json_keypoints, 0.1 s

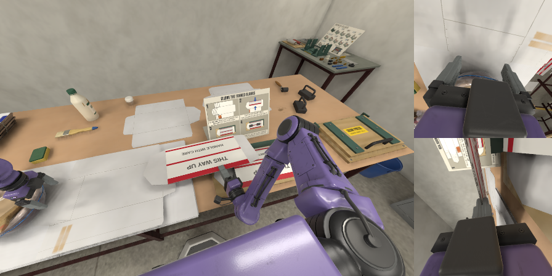R 405 -181 942, 99 10 -11, -11 0 -99, 2. L 515 580 933, 0 0 -100, -100 4 0, 94. Base. Head -17 50. Camera 124 -23 1545, 62 -19 -77, -29 -96 0
{"right": {"points": [286.7, -193.4, 954.4, 406.6, -180.9, 952.9, 404.2, -180.8, 930.8]}, "left": {"points": [514.6, 580.2, 1052.8, 457.8, 582.4, 932.8, 571.2, 577.6, 932.7]}, "base": [0.0, 0.0, 0.000], "head": [-0.294, 0.871]}

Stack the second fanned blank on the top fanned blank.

{"right": {"points": [267.6, -263.1, 954.3, 387.7, -252.8, 953.1, 385.6, -252.7, 932.0]}, "left": {"points": [514.4, 580.5, 1052.7, 457.6, 582.8, 932.7, 571.1, 578.0, 932.6]}}
